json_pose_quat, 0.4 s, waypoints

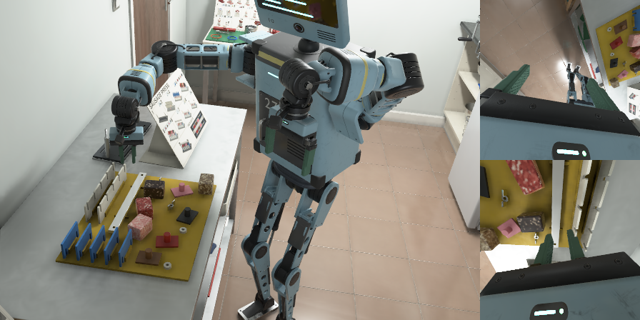R 523 -320 169, -1 -2 -100, 84 -54 0, 28. L 479 354 506, 0 0 -100, 0 -100 0, 110. Base. Camera 1265 991 1130, -59 -60 -54, -74 67 7
{"right": {"position": [0.523, -0.320, 0.169], "rotation": [0.005, 0.876, 0.481, -0.008], "gripper": 0.028}, "left": {"position": [0.479, 0.354, 0.506], "rotation": [0.000, 1.000, 0.001, 0.001], "gripper": 0.110}, "base": [0.000, 0.000, 0.000]}

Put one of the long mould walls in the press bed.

{"right": {"position": [0.524, -0.320, 0.169]}, "left": {"position": [0.479, 0.354, 0.505], "rotation": [0.000, 1.000, 0.001, 0.000]}, "base": [0.012, -0.029, 0.064]}
